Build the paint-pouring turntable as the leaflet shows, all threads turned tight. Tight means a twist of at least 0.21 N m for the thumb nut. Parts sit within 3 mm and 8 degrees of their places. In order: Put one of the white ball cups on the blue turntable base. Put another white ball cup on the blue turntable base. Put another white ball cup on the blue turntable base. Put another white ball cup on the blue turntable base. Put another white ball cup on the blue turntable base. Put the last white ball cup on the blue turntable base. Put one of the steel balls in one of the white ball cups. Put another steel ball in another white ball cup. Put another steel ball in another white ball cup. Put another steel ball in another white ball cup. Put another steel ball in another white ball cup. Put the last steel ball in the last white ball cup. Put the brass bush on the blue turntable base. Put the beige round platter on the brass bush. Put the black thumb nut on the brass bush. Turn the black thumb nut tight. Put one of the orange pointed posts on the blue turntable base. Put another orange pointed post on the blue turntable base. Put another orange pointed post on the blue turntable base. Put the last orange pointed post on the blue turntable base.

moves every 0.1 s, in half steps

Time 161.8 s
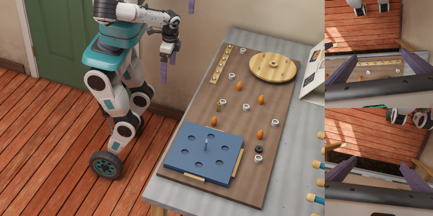C543 R518798622500600500531500595128e458701588 L548756695501600500531500595128e549696769

hold
B500500498
B500500494
B500500489
B500500483
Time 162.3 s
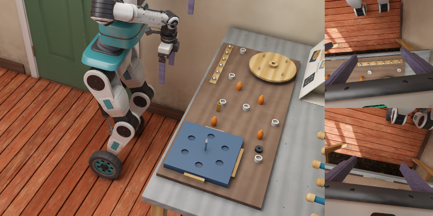C543 R515798621500600500533500594128e455701588 L548756693501600500533500594128e550696768

B500500477
B500500472
R498500499 B500500466
B500500461
L498500499 B500500456
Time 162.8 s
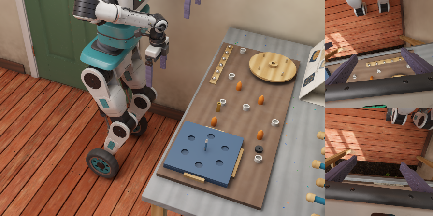C543 R503798614500600500544500590128e441701589 L544756681501600500545500589128e556696757

B500500451
B500500446
B500500442
B500500438
B500500434
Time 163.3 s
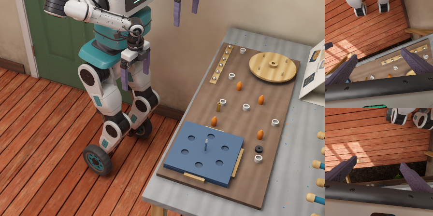C543 R483798607500600500561500579128e415701596 L536756665501600500561499579128e562696735

B500500431
R497500500 L498500499 B500500428
B500500425
B500500422
B500500420
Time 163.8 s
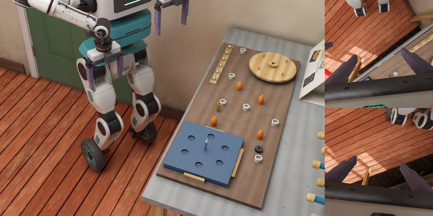C543 R452798604500600500580500559128e383701612 L519756645501600500581499559128e564696705

B500500418
B500500416
B500500415
B500500415
B500500415
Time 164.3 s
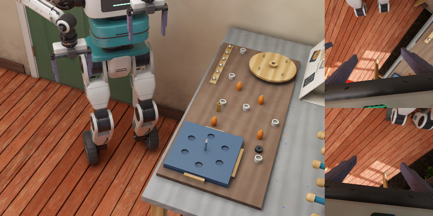C543 R414798613500600500596500528128e355701641 L492756628501600500596499527128e555696672

B500500415
B500500416
B500500416
B500500417
B500500419
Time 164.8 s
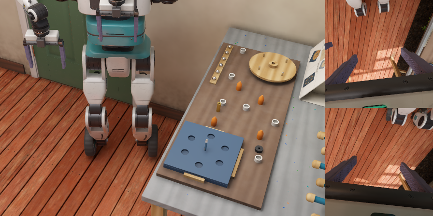C543 R384798632500600500600500496128e337701677 L462756621501600500600499496128e537696643

B500500422
B500500424
B500500426
B500500429
B500500433
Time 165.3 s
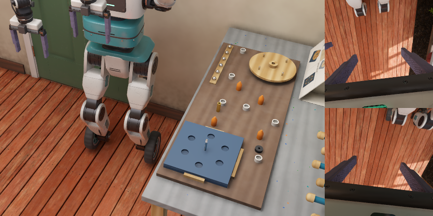C543 R366798653500600500596500471128e331701713 L438756623500600499596499470128e513696623

B500500437
R501500498 B500500441
B500500445
L501500498 B500500449
B500500454
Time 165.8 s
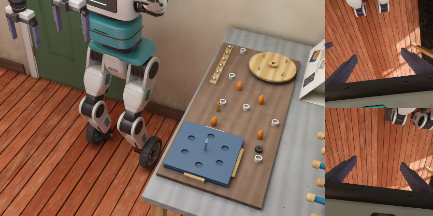C543 R354798676500600500586500449128e334701740 L417756630500600499586499449128e492696613

B500500459
B500500464
B500500470
B500500475
B500500481
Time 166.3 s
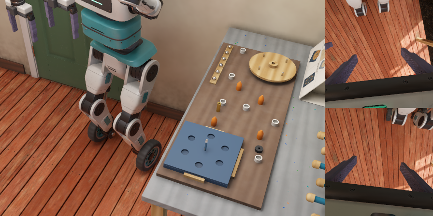C543 R350798688500600500580500440128e338701756 L408756635500600499579499439128e478696609

B500500486
R500500497 L501500498 B500500492
hold
B503500505
B508500513
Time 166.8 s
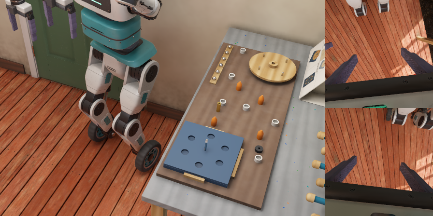C543 R349798690500600500578500438128e339701758 L406756636500600499578499437128e476696608

B513500521
B517500528
L501500498 B522501535
R501500498 B526501543
B530501550
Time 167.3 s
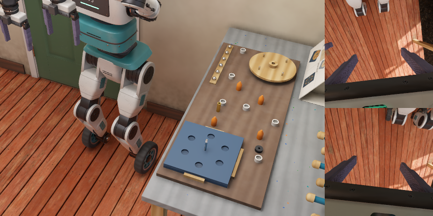C543 R347798669500600500585500447128e329701735 L410756622500600499585499447128e482696603

B533502555
B537502560
L501500498 B540503566
R500500497 B543503571
B545503575
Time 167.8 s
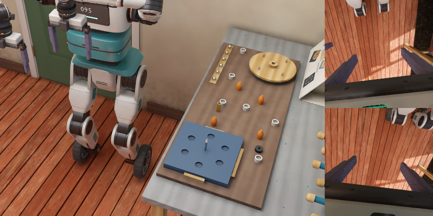C543 R351798621500600500596500472128e317701687 L424756593500600499596500471128e497696594

B546503578
B548504580
B549504581
B550504582
B550504582
